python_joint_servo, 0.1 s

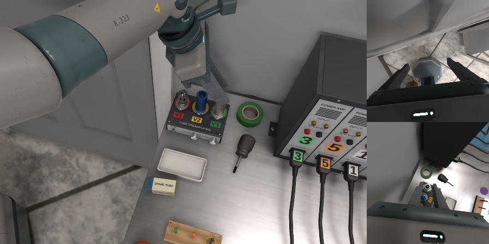R joints 37 57 -45 58 41 -62 70, 610 -766 118, 19 -43 -88, -91 -41 0, 31. L joints 65 3 -71 98 -114 109 -93, 515 -90 304, 0 0 -100, 0 -100 0, 128. Torso joints 887. Camera 225 -840 652, 46 19 -87, 42 -91 3
right.servo_j([0.642, 0.991, -0.780, 1.019, 0.720, -1.080, 1.217])
right.gripper.move(0.031)
left.servo_j([1.130, 0.057, -1.245, 1.718, -1.989, 1.903, -1.625])
left.gripper.move(0.128)
torso.move(0.887)

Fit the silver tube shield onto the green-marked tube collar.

right.servo_j([0.642, 1.062, -0.772, 1.170, 0.744, -1.177, 1.265])
